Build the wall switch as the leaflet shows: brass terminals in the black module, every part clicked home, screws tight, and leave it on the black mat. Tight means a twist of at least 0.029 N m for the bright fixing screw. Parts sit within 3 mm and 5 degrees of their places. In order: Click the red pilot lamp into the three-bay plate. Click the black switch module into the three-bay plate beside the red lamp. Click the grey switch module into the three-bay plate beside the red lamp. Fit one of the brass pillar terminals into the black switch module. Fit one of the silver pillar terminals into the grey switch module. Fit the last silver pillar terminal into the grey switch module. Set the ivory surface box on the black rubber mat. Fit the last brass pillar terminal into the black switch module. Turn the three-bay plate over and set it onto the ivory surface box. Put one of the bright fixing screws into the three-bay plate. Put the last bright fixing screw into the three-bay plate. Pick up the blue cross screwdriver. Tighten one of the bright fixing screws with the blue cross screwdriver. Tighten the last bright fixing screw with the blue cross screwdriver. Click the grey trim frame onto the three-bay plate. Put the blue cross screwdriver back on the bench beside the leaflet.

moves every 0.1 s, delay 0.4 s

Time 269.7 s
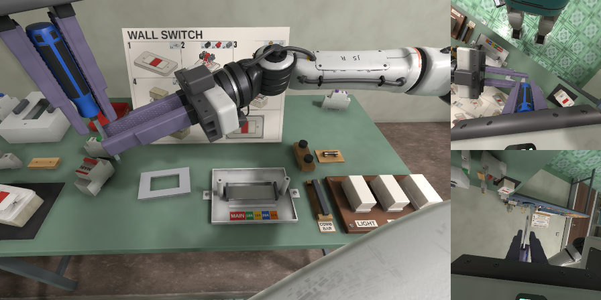C548 R458554302411517458542500409005e593539320 L458546302500600500429500430025e411483244 E475548

L499500501501499501535
hold
hold
hold
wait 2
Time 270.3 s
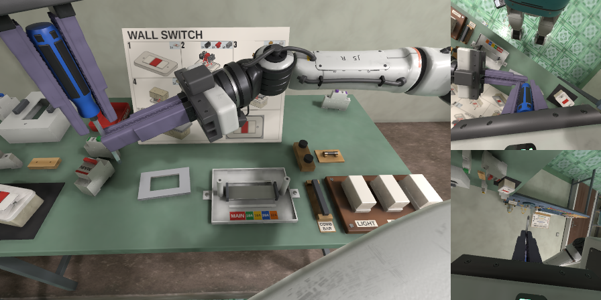C548 R458554302411517458542501409004e593539320 L458546302500600499429500430025e411483244 E475548

hold
hold
hold
hold
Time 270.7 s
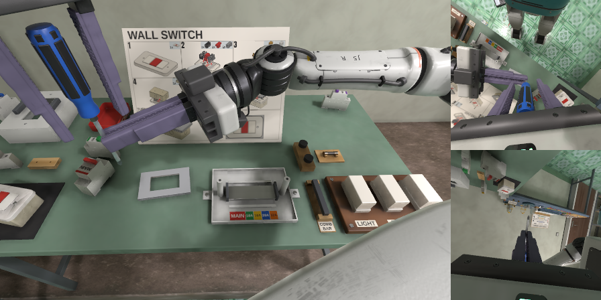C548 R458554302411517458543500410004e593539320 L458546302500600500429500429060e411483244 E475548

L511499488
R502501501501500499500 L518497477
R512506504505500491500 L500496470
R523512508508500483500 L475498466
R529516511511500476500 L456504468
R533519512513500472500 L447512472e460513462
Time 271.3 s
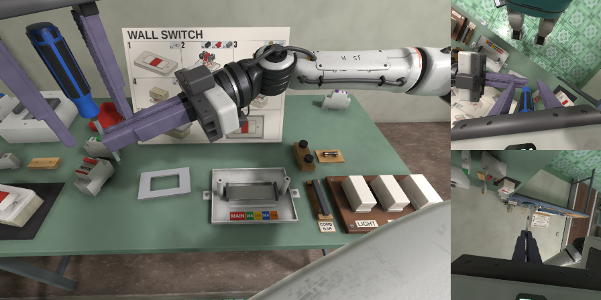C548 R458554302411518458543500410004e593539320 L462545297500600500429500429060e412481241 E475548

R536520514514499472500 L448522474
R537520514514497472500 L452529474
R537519514516494473500 L453534475
R537518514518490475500e486471497 L454535475
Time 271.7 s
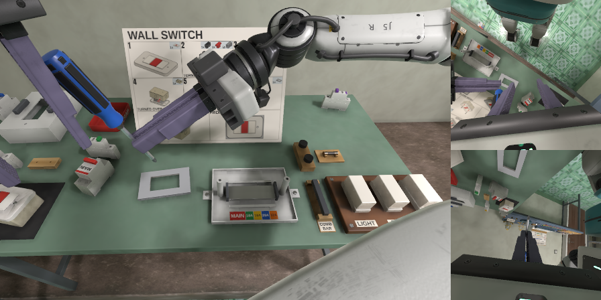C548 R472562307425556465542500409004e597522316 L443549283500600501429501429060e397484227 E475548

R536516514519486479500e488477497 L455536475
R534515513520482483500e492483497 L455536475
R531514512520479488500 L458533477
R528511511520477492500 L462530479
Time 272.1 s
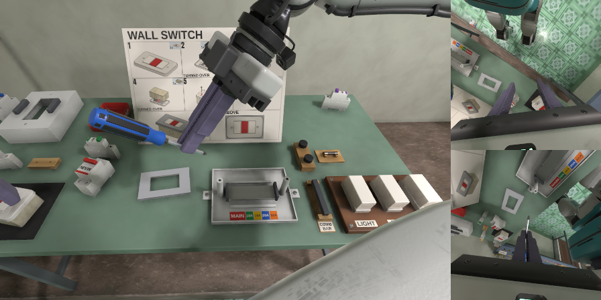C548 R487569312452584476550504414004e593509314 L425561273500600501429501429060e382496211 E475548

R526510511519475495500 L470524483
R523509511518475498500 L478517488
R521508511518475501500 L488509494
R520508511517474502500
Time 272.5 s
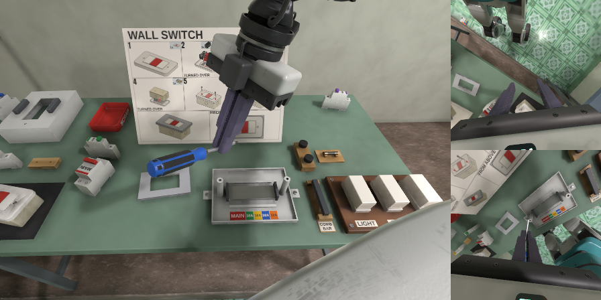C548 R501575318474596493575516436004e593505313 L407576262501600500429501429060e374513195 E475548

R518507510516474504500
R516506508515477505500
R510504505509486503500
hold
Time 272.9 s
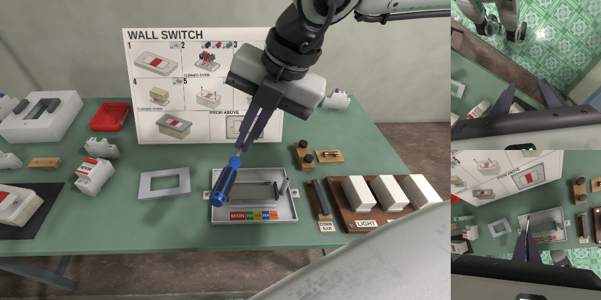C548 R511579324472595512594530481004e603511309 L401581259500600500429500429060e373519189 E475548

L499500500
hold
R500499499500500500500
hold
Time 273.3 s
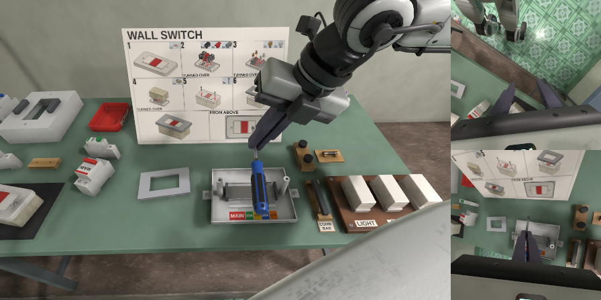C548 R515580326466592517594534502004e612519303 L401581259500600500429500429060e373518190 E475548

R502500506 L505501506500498500535e501492507
R506500518 L515502516500495500500e502483520
R509500528 L525503526500491500500e505476535
R511500534 L533504535500488500500e509473548
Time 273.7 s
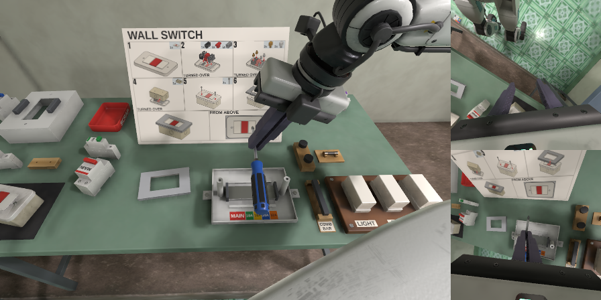C548 R515580326466592517594534502004e612519303 L401581259500600500430500429060e373518190 E475548

R511500534 L538505540500486500500e514473555
R509500529 L540505542500485499500e519477557
R506500519 L541505543501484499500
R503500508 L541505543501484500500
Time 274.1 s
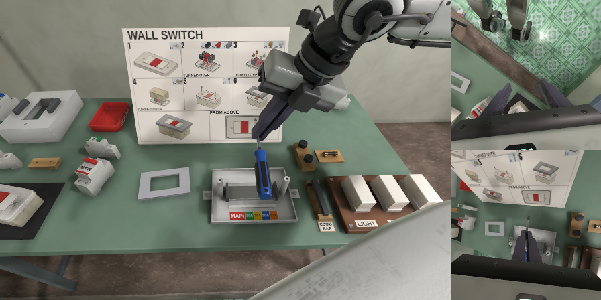C548 R518580336466593517594534502004e613521303 L411582270499600500439499421095e375508204 E475548

L542505543501485500500
L542505544501485499500
L541505543501485499500
L541505543501485500500
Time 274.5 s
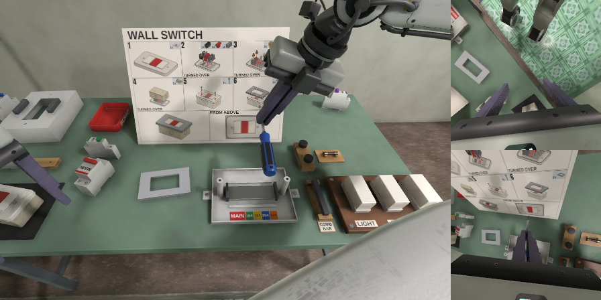C548 R521580345466593517594534502004e612521303 L431585290499600499461499408095e385500230 E475548

L541505543501484500500e543503540
L541506544501484499500e544506536
L535514538501484499500
L526528528501484500500
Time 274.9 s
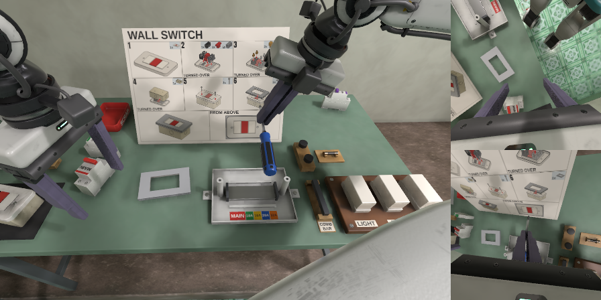C548 R521580345466593517594534501004e612521303 L447587307499600499480499402095e401500251 E475548

L515535518501485500500
L505534508501489500500
L500524503501493500500
L499510500
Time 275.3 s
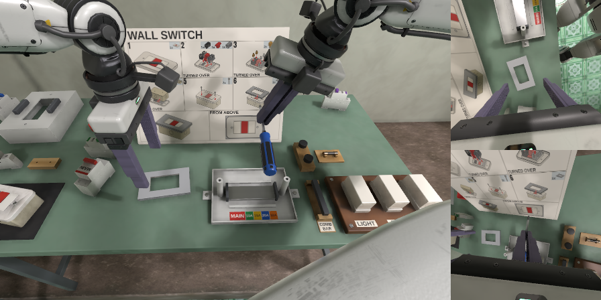C548 R521580345466593517594534501004e612521303 L463596323499600499507499400095e419505266 E475548

L499502500
hold
hold
hold
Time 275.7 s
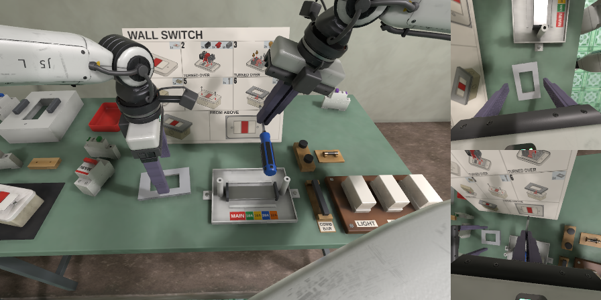C548 R521580345466592517594534501004e612521303 L463605325500600499516499401095e422510269 E475548

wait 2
L498511498
L496521496
L496523497
L499519499501501499500
L500511499
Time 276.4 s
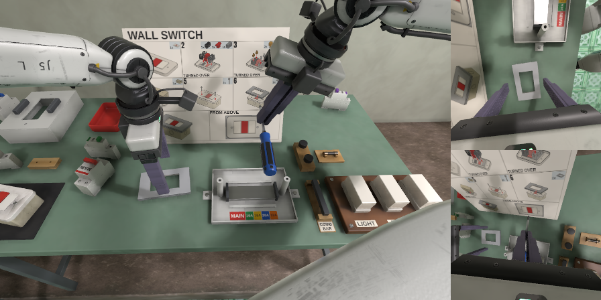C548 R521580345466592517594534501004e612521303 L463605325500600500516500401095e421511269 E475548

L500504499500500500500
L500500500
L500500500500500500474
hold
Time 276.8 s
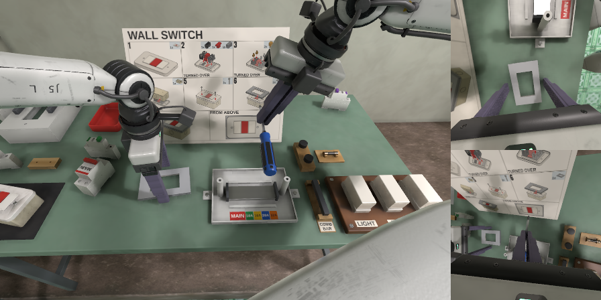C548 R521580345466592517594534501004e612521303 L462614324500600500515500401095e420515270 E475548

hold
hold
hold
hold
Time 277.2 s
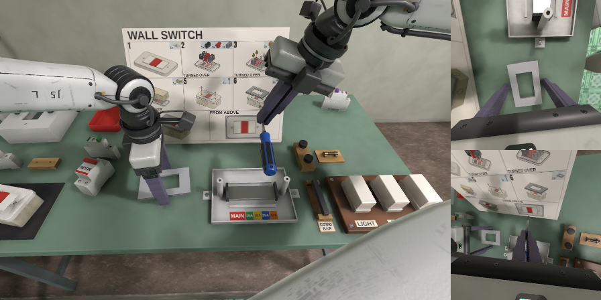C548 R521580345466592517594534501004e612521303 L462614323500600500515500401095e420515270 E475548

hold
L500500500500500500491
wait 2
L500485500
L500468500
L499454500500503500500
L495450498499506500500
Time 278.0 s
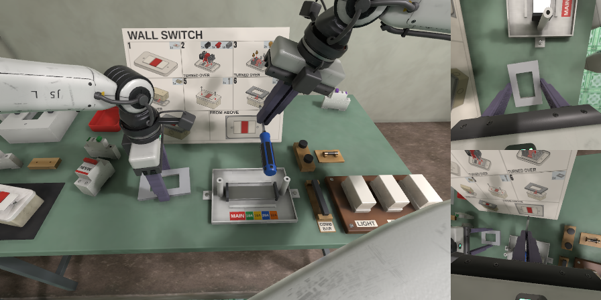C548 R521580345466592517594534501004e612521303 L462614323500600500515500401076e420515270 E475548

L478459492499508500500
L459474486500508500500
L447489483500508500500
L443499482500508500500
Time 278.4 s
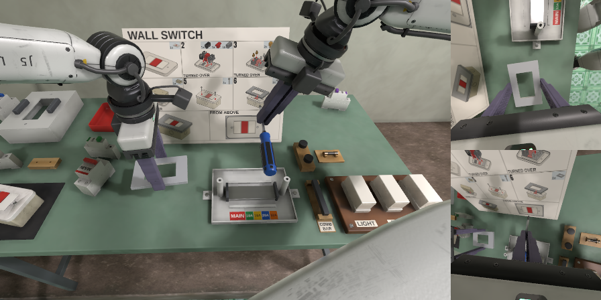C548 R521581345466592517594534501004e612521303 L460594323500600500509500400076e418506266 E475548

L442504481499507501500
L442504481499507501500
L442503482500507501500
L443503481500507500500e473505468
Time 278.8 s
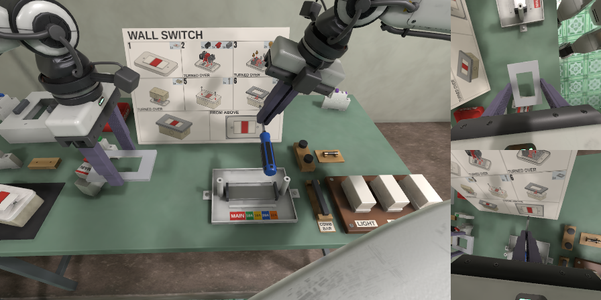C548 R521580345466592517594534501004e613521303 L440590316501600501499501400076e402503254 E475548

L447503482500506500500
L453503484500505501500
L462503488500505501500
L472502492
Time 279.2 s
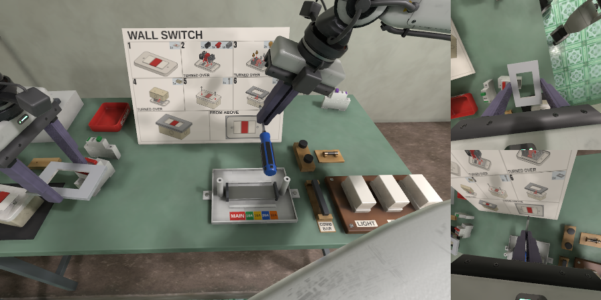C548 R521580345466592517594534501004e613521303 L412592307501600501487501401076e388505240 E475548

L485501495499502501500
L495500498
hold
hold
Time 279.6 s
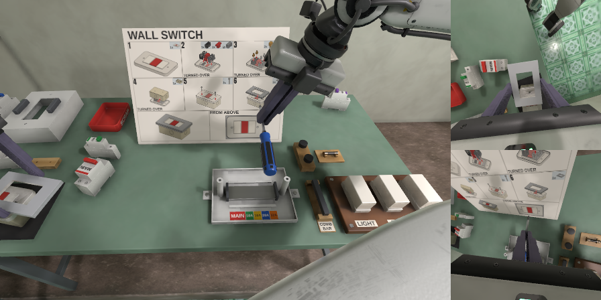C548 R521580345466592517594534501004e613521303 L398593302501600501481501402076e381509230 E475548

hold
hold
hold
L488504503500499500500
L476509506
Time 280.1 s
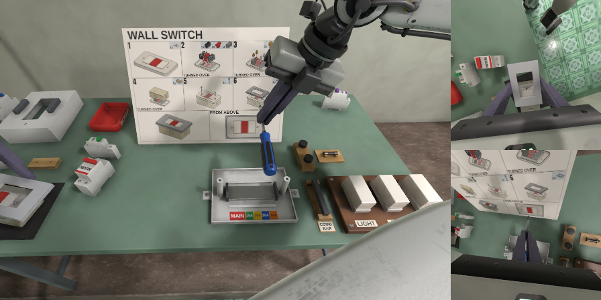C548 R521580345466592517594534501004e612521303 L396593302500600500480500402076e381509230 E475548

L469513506500499499500
L467513507501499500500
L472511506501499501500e496515502
L480509504e497513502
L489508502
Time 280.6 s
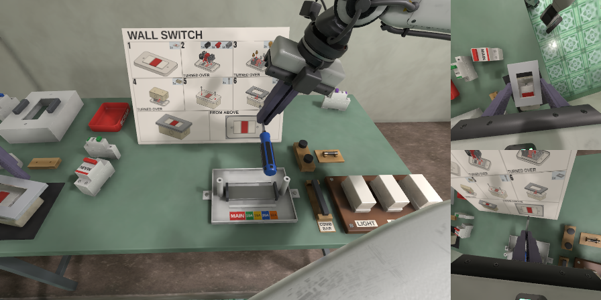C548 R521580345466592517594534501004e612521303 L386597304501600500481500402076e380512231 E475548

L496508501500499500500
L499509500
L500509500
L501506500
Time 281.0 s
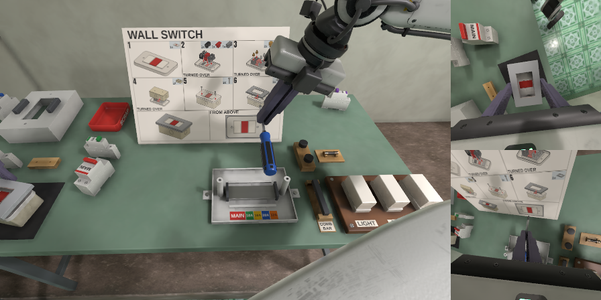C548 R521580345466592517594534501004e612521303 L379600306500600500482500402076e379517232 E475548

hold
hold
L500508500
L500513500
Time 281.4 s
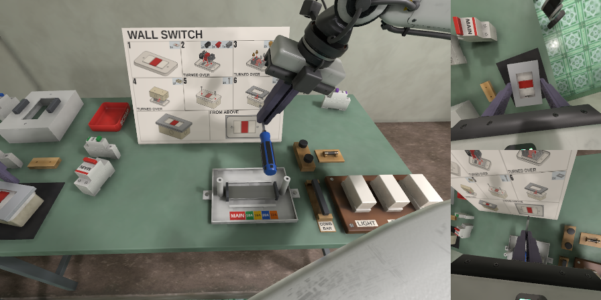C548 R521580345466592517594534501004e612521303 L378603306501600500483500401076e379518233 E475548

L500517500
L500520500
L500521500
L500519499
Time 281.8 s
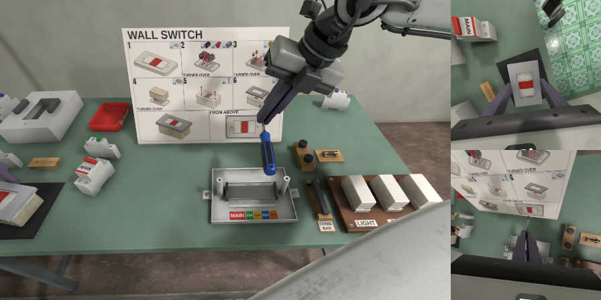C548 R521580345466592518594534502004e612521304 L378603306500600500483500401076e379519233 E475548

L500512500
L500505500
L500504500
L500503500
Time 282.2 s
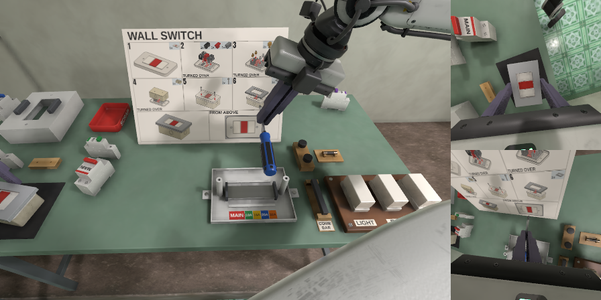C548 R521580345466592517594534502004e612521304 L378604306500600500483500402076e379519234 E475548

hold
hold
L500502500
L500501500500500500519
hold
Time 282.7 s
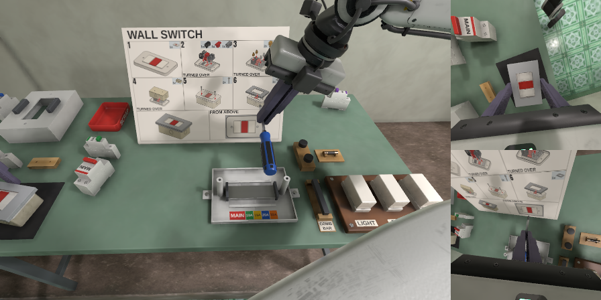C548 R521580345466592517594534501004e612521303 L378603306500600500483500402076e379519233 E475548

hold
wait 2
L500499500
hold
hold
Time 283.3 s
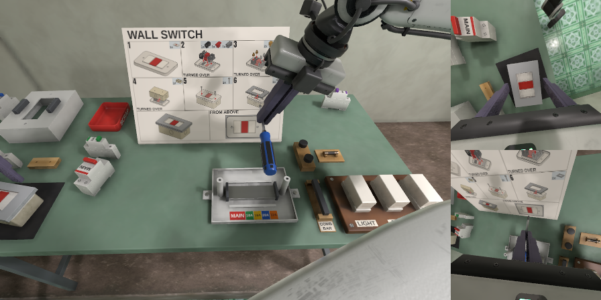C548 R521580345466592517594534501004e612521303 L379604306500600500483500402095e379519233 E475548

hold
R513501502 L500485500
R528501504 L500469500
R542502506 L501457500
R550503508 L501454500
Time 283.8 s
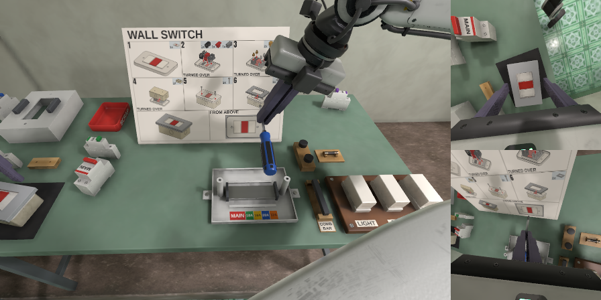C548 R521580345466592517594534501004e612521303 L379603306500600500483500401095e379518233 E475548

R553504511 L500459500
R553505514 L500469499
R548509524 L500483500
R540512535
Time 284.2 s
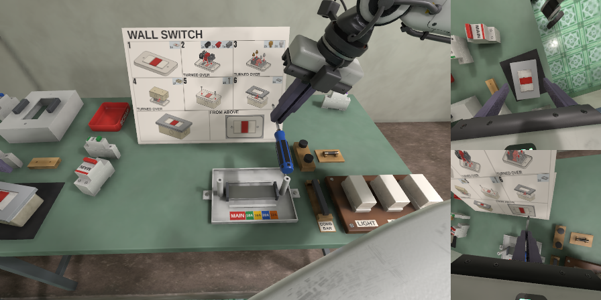C548 R534581347466592517594535502004e622530294 L378589306500600501483500401095e380512231 E475548

R525515545
R512516552e482478527
R503517556e475475535
R498517557e469481538
